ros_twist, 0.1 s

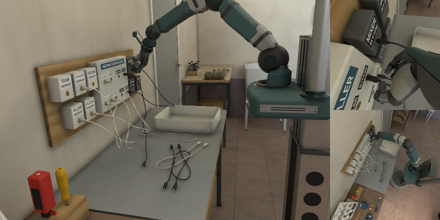R 748 -166 376, 63 44 -64, -3 -81 -58, 12, tips 17 28 106, 17 66 108, 6 43 74. Base. Camera 173 1135 566, 28 -92 -28, -96 -28 -5

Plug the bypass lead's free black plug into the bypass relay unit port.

twist: {linear: {x: -0.241, y: 0.045, z: 0.000}, angular: {x: -0.17, y: 0.07, z: 0.26}}
gripper: {position: 0.012}
thumb: {thumb_x: 0.000, thumb_y: 0.000, thumb_z: 0.000}
index: {index_x: 0.000, index_y: 0.000, index_z: 0.000}
middle: {middle_x: 0.000, middle_y: 0.000, middle_z: 0.000}
cmd_vel: {linear: {x: 0.000, y: 0.000}, angular: {z: 0.00}}
